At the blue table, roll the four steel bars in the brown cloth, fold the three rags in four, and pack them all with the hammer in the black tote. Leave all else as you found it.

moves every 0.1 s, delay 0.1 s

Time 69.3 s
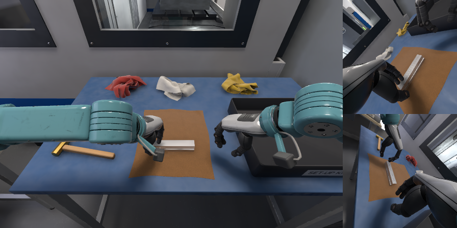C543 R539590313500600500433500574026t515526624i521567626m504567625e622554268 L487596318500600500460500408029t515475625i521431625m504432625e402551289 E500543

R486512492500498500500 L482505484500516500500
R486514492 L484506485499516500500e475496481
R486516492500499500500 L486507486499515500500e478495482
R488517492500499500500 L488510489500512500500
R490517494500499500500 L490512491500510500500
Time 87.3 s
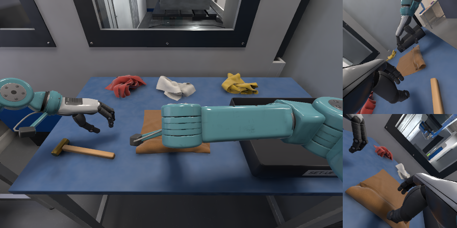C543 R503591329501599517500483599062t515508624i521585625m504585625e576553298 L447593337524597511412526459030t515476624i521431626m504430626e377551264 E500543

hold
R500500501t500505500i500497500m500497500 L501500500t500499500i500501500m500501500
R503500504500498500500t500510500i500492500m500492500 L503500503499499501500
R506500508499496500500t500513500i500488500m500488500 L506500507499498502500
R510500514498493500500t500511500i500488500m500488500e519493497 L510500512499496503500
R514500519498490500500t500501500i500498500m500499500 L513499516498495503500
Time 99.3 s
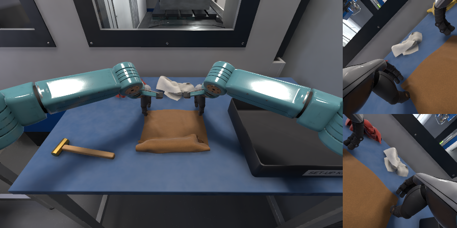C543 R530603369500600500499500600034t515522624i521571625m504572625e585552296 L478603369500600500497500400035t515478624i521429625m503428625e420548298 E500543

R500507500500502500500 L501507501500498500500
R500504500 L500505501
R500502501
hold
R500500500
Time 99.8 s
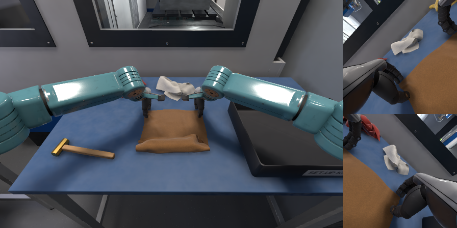C543 R530605370500600500501500600034t515522624i521571625m504572625e584553296 L478606370500600500499500400035t515478624i521429625m503428625e421549298 E500543

hold
R500502500 L500501499
R500505500 L501504499
R500507499 L501506500
R500507499 L502507500
R500505499 L502505499
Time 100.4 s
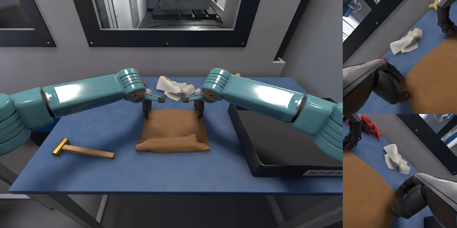C543 R530608369500600500501500600034t515522624i521571625m504572625e584554296 L478608370500600500499500400035t515478624i521429625m503428625e422550298 E500543

hold
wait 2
R500501500 L500501500
R500503500 L500502500
R500504500 L500503500
R500503500 L500504500
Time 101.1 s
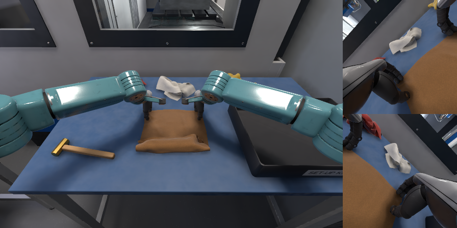C543 R530609369500600500501500600034t515522624i521571625m504572625e584555295 L479609369500600500499500400035t515478624i521429625m503428625e422551298 E500543

R500503500 Lm501500500
Rt501504500i500498500m500498500 L500503500
Rt501506499i500497499
Rt501506499 L500503500500500501500
Ri500498500m500499500
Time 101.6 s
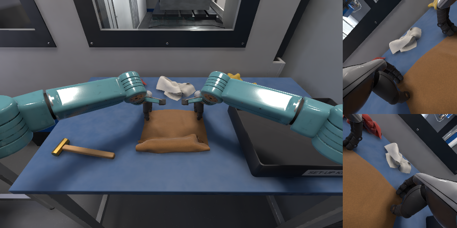C543 R529609369500600500501500600028t515526623i521568624m504570625e584555296 L479609370500600500499500400034t515478624i521429625m504429625e422551298 E500543

Rt500501500i500500501
Rt500499501 Li501500501
R500503499t500505499i500496499m500497499 Lt500496500i500504500m500505500
R500503498t501516496i499489497m500494498 L500504498
R500504497t503526491i499483495m500490497 L500504497t500496500i500505500m500505500
R501503498i499486496 L499504496t500496500i500504500m500505500
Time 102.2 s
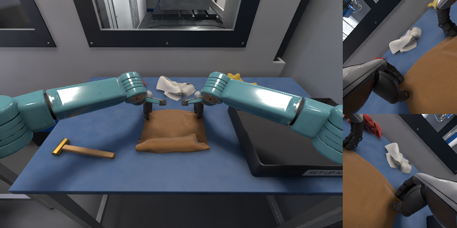C543 R529610369500600500501500600005t516541620i520558622m504563623e584555295 L479609369500600501499501400027t515474624i521432625m504433625e422551298 E500543

R501502497t502514494i500490497m500493499 L499504496i500504500m500505500
R500503497t501512495i500490497 L499505496t500497500i500505500m500505500
R500503497t502512495i500489496m500496500 L499505496t500497500m500505500
R500504496t502513495i499487496m500496500 L499505496i500504500m500505500
R500504496t502514494i499486495m500496499 L499505496t500498500i500505500m500505500
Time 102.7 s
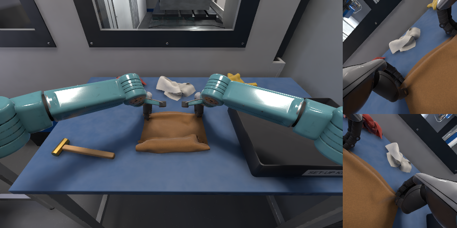C543 R529610367500600501501499600000t516545619i521558623m504555622e586556295 L479609368500600501499501400014t515469624i521439625m504441625e421551298 E500543

R500505496t502514494i499485495m500496499 L499505496t500498501m500505500
R500505497t502515493i500485494m500496499 L499505496t500497501i500504500m500505500
R501505496i500484494 L499505496t500497500i500504500m500505500
Rt503516493m500496499 Lt500496500i500505500m500505500
Lt500496500i500505500m500505500
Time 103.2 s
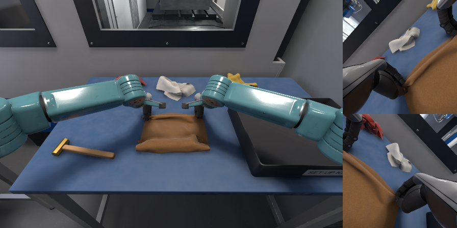C543 R529610366500600501501499600000t516545620i521557624m504554623e587556295 L478609366500600501499501400002t515464624i521445625m505448625e420551297 E500543

R500505499t502517493i499484494m501495499 L500505499i500505500m500505500
Rm501495498 Lt500495500i500505500
Rt502518492i498483493 Lt500495500i500505499m500501500
Ri497483493m500494497 L499505499t500493498i500505498m500503499
Lt502481493i499513495m500508496
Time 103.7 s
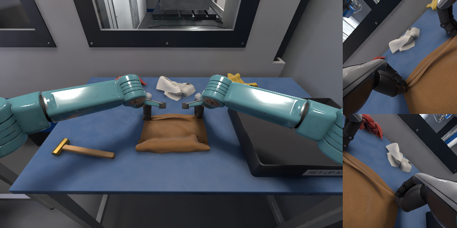C543 R529609366500600501500499600000t515546621i520556624m504553623e587556295 L479609366500600501499501400000t515462625i521449626m504451626e420551297 E500543

Rt503519491i500482492 Lt503470487i497520491m501512494
Lt503468485i496521490m501512494
Rm501493497
Lt504468485i496520490
Ri495485494
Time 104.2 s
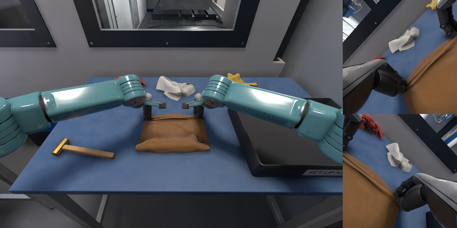C543 R530609366500600501501499600000t515546621i525553624m505554624e587556295 L479609366500600501499501400000t515461625i522451625m505453626e420551297 E500543

hold
hold
Rt504520491i497484493
Rt504520490
R501504500m500492496 L499504500
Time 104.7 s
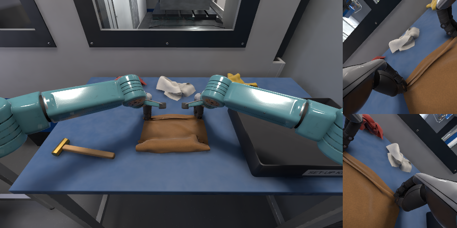C543 R529609366500600501501499600000t515546621i525552624m505554624e587556295 L478609366500600501499501400000t515461625i522451625m505453626e420551297 E500543

R500503499t504520490 L499503500499499500500
R500500499498500499500m500491496 L499501500
R501497499 L499498499
R500493498500500500500t504520490 L499494498m500511493
R500489497502500500500 L499490497501500499500
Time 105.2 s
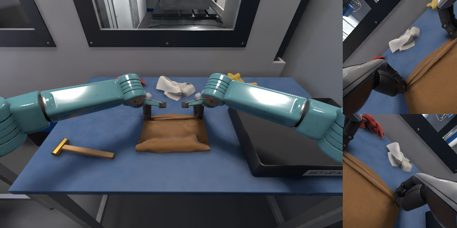C543 R529608364500600500501500600000t515546621i525551624m504554624e587555294 L478608365500600500500500400000t515461625i522451625m505453626e419550297 E500543

R500487496503500500500 L499488496503500499500
R500488496503500500500 L500488496503500500500
R501490497 L500490497502500500500
R501493498501500500500t504521490 L500493498501500500500
L499497499501500500500
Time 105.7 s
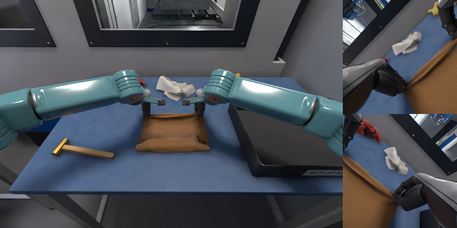C543 R529602363500600504500496600000t514546621i525551624m504554624e589553294 L478602363500600504500504400000t515461625i522451625m505453626e416548296 E500543

hold
Ri494485493m501490496
hold
R500500500
Rt503521489i493488494m501490495
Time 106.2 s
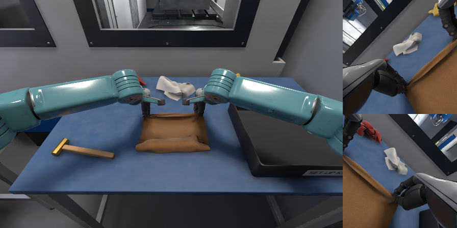C543 R529602363500600504500496600000t515547622i527549624m504553625e590553294 L478602363500600505500505400000t515461625i522451625m505453626e416548296 E500543

hold
hold
L500500500
hold
hold
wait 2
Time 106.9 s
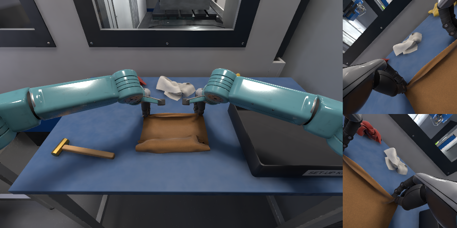C543 R529602363500600504500496600000t515547622i527549624m504553625e589553294 L478602363500600504500504400000t515461625i522451625m505452626e416548296 E500543

hold
R500496497501500500500 L500496497501501500500
R500491493503499500500 L500491494502501501500
R500485489504498500500 L500485490504502501500
R500481487505497499500 L501482486504503500500
R499480485505497499500e512490496 L500481485505503500500e487489496
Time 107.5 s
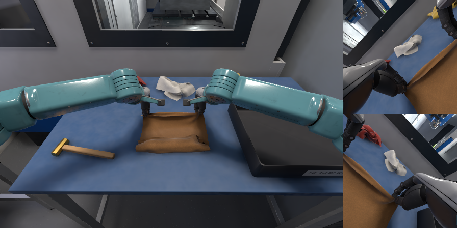C543 R529597360500600508499492600000t515547622i527549624m504553625e593551293 L478597360500600509497509400000t515461625i522451625m505452626e412546295 E500543

R499481483505497500500 L500481484505503501500
R499482481505497500500 L500482481505504501500
R499483480506496499500 L500483479506504501500
R499485478506495499500 L500484478506504501500
R500486476505495499500 L500486477505505501500
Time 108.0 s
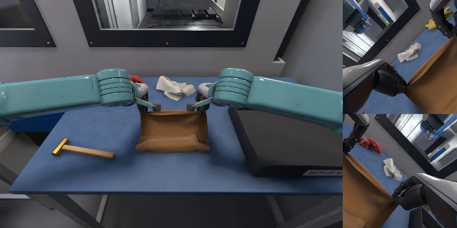C543 R529587350501598519492481598000t515547622i527549624m504553625e600548290 L478588351499598519491519402000t515461625i522451625m505452626e406542292 E500543

R500488475505495499500 L500488475505505501500
R499490475505494499500 L499490474505506501500
R499493474504494498500e510495493 L499493474504506502500e489495494
R500496473504494498500e510495494 L499496474504506502500e491495493
R500499473503493498500 L500499473503507502500
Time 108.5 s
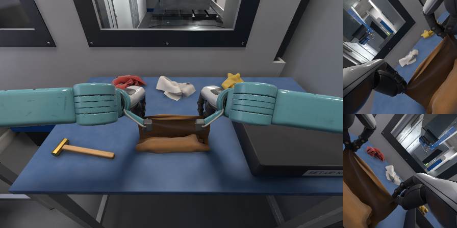C543 R528582337500596529481472594000t515547622i527549624m504553625e606546286 L478582338500596528480528406000t515461625i522451625m505452626e400541289 E500543

R500502473502493497500 L499502473502507503500
R499505474500492497500 L499505474500508503500
R499508475499492497500 L499508475499508503500
R499511477499492498500 L499511477499508503500
R500512479498493498500 L499513479498507502500e493502494
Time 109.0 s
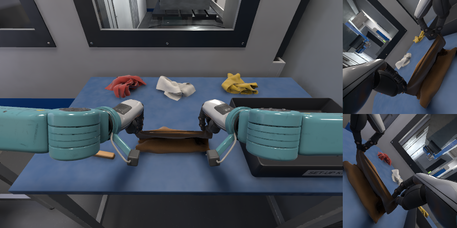C543 R528584323501595531467471590000t515547622i527549624m504553625e610548282 L478584324500595531466529410000t515461625i522451625m505452626e395542285 E500543

R499514481497493498500 L499514481497507502500
R500515484497494498500 L499514484497506502500
R500517486497494498500 L499516486497506502500
R500517488496495498500 L499517488496505502500
R500517491496496499500e503503497 L499517491496504501500
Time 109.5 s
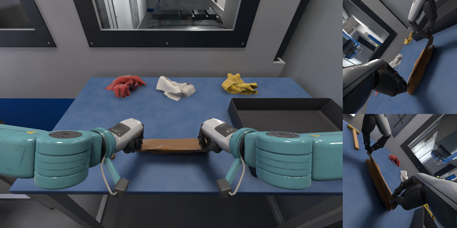C543 R527592314500596527456476587000t515547622i527549624m504553625e612552280 L477592315500596526455524414000t515461625i522451625m505452626e392545283 E500543

R500517494496496499500 L499518493496503501500
R501517496497497499500 L499517496497503501500
R501516496497498499500 L499516497497502501500
R501516497497499500500 L499516498497501500500
R500515499497499500500 L499515499497501500500
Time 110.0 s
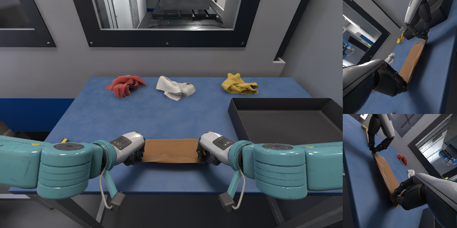C543 R527600311500598521451482585000t515547622i527549624m504553625e613554278 L477600311500598521450518415000t515461625i522451625m505452626e392549282 E500543

R501512501497500500500 L499512500e500501500
R501508501 L499508500498500500500e502498501
R501505500 L499504501
R501502500 L499502501
hold
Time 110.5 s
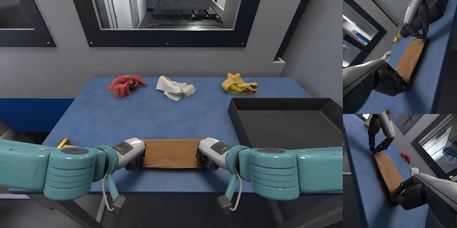C543 R527605310500598518451484586000t515547622i527549624m504553625e613556278 L477605311500598518449515415000t515461625i522451625m505452626e392549282 E500543

hold
hold
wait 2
R500502500 L499502500
R500503499 L500503499
R500504499499500499500 L500504498500499501500
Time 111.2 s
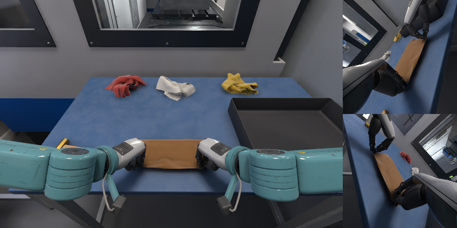C543 R527606310500598518451484586000t515547622i527549624m504553625e613557278 L477605310500598517449515415000t515461625i522451625m505452626e392550282 E500543

R500504499 L500504498
R500504499 L500504499
R500503499 L501504499
R500502499
hold
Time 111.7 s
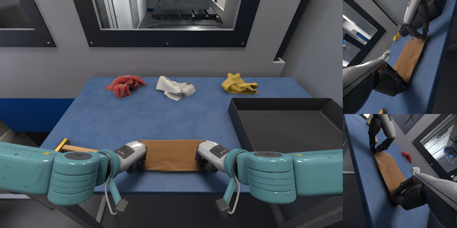C543 R527607310501599517451486586000t515547622i527549624m504553625e612557278 L478607310499598518450515415000t515461625i522451625m505452626e393551282 E500543

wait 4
Rt503519490i493489494m501491495 Lt504470486i497519491m500510494
Rt502507497i493497498m500498498 Lt502483492i499505497m499501497
Rt500489502i495509501m500508500 Lt501502498i499491500m499488500
Rt500480503i498514501m500512500 Lt500512500i499485501m500485500
Rt502477503i499514500m501511500 Lt500516501i499483501m500486500
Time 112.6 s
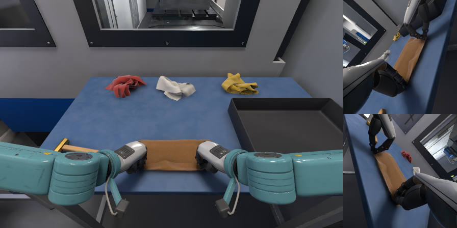C543 R527607309501599517451486586000t513544622i522556625m504558625e612557278 L478607310499598518450515415000t515459623i521446625m504445625e393551282 E500543

Rt501486501i499510500 Lt500512501i500488500m500491500
Rt500495500i499504500m500502500 Lt500504500i500496499
Rt500501500
Rt500501500 Li500501500
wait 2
R501494500499499500500 L499494499499501500500
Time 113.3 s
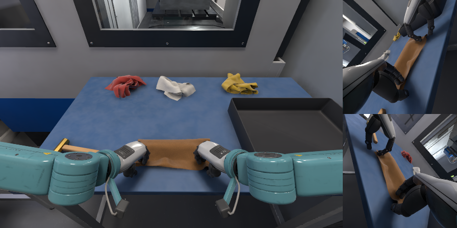C543 R527607309501599517451486586025t515527624i521567625m504567625e612557278 L478607310499598518450515415025t515473624i521433625m504433625e393551282 E500543

R501487499499498500500 L498488499498502500500
R502484499499498500500 L498485499
R502485499498498500500 L498484499499501500500
R502485499e504487500 L498484499498502500500
R502486499499498500500e504486499 L498486499498502500500
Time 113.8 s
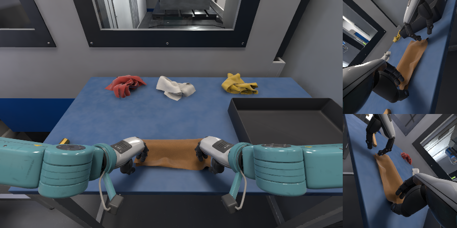C543 R528601309500599515448488585025t515527624i521567625m504567625e614552278 L477601309500599515448513416025t515473624i521434626m504433625e390546281 E500543

R501491499 L498491499
hold
hold
R500500500
Rt500496500i500504500m500504500 L500500501t500503500i500497500m500497500
R498498502499502501500t500490500i500509500m500510500 L497499503500502499500
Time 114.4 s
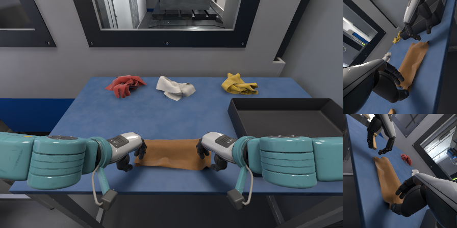C543 R528598309500599514447488584025t515527624i521567625m504567625e615550278 L476598309500599514447512416025t515473624i521434626m504433625e390545281 E500543

R496497504499503501500t500485500i500514500m500514500 L492498507500505499500m500498500
R494495507499505501500t500483500i500517500m500517500 L486496511500507498500
R492494509498506501500 L482495513499509498500
R489492511498508502500 L477494517499512497500
R487491512498510502500m500502500 L474493521499514496500
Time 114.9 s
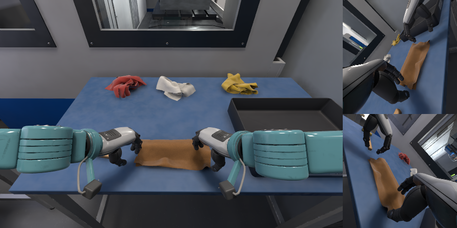C543 R525596312499599511454489588064t515508624i521587625m504586625e610550282 L470596314504599513437512423030t515476624i521431626m504431626e380541271 E500543

R485491514498511502500 L473493523500514496500
R484493515497511501500 L474494523501514496500
R481495516497512501500 L476496522501513496500
R479496516497513501500 L477497522501513496500
R476498517497514500500e463497519 L479499522501513496500
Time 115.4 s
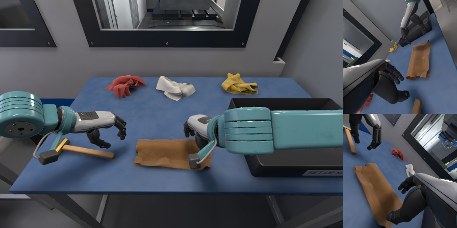C543 R516592320498600507474493596066t515506624i521588625m504587625e596549292 L457593326515598511422518441030t515476624i521431626m504431626e375538263 E500543

R475499518496515500500 L481501522502512496500
R476500516497513499500 L484502518502510497500
R480500513497511499500 L487501515502508498500
R485501510498508500500 L491501511502507498500
R490501507499506500500 L494501508501505499500
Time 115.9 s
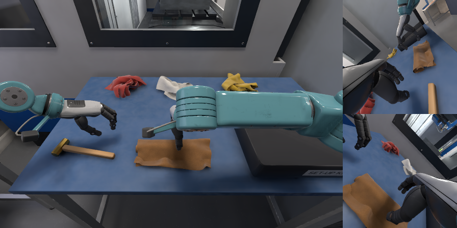C543 R505591327500600500497500600066t515506624i521588625m504587625e578549298 L449593336522597511413525457030t515476624i521431626m504431626e376542264 E500543

R494500504 L497501504
hold
R500500500 L500500499500500500500
hold
L500500500
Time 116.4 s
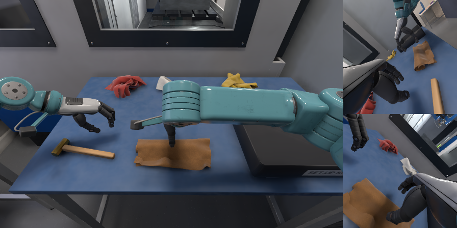C543 R503591329500600500501500600066t515506624i521588625m504587625e576549299 L447593337523597510412526460030t515476624i521431626m504431626e377543265 E500543

hold
R500502500t500505500i500494500m500495500
R500506500
R499512501t500502500i500499500m500499500
R499517502t500506500i500497500m500499500
R499519501t500502500i500499500m500498500
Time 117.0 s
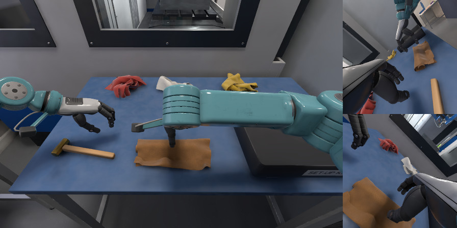C543 R502595329500600500501500600059t515510624i521583625m504584625e576551298 L447593337523597510412525460030t515476624i521431626m504431626e377543265 E500543

R500518501t500504500i500496500m500498500e500507499
R500516500t500499500i500500501e500505499
R500514500
R500513500i500501500
R500512500
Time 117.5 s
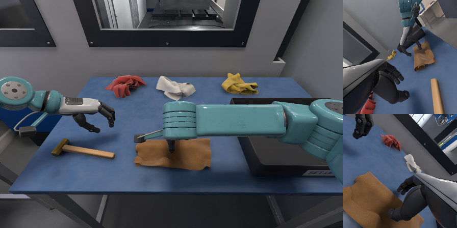C543 R502604329500600500501500600054t515513624i521582626m504582625e576555298 L447593337523597510412526460030t515476624i521431626m504431626e377543265 E500543

R500510500
R500508500
hold
R500502500
hold
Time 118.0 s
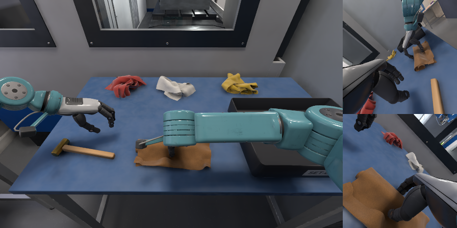C543 R502608329500600500501500600055t515512624i521582625m504582625e576557297 L447593337523597510412525460030t515476624i521431626m504431626e377543265 E500543

R500500500
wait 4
R500501500
R500502500
R500502500
R500502500
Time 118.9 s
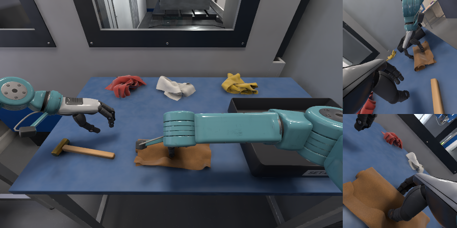C543 R502608329500600500501500600055t515512624i521582625m504582625e576557297 L447593337523597510412526460030t515476624i521431626m504431626e377543265 E500543

R500502500
R500502500
hold
hold
hold
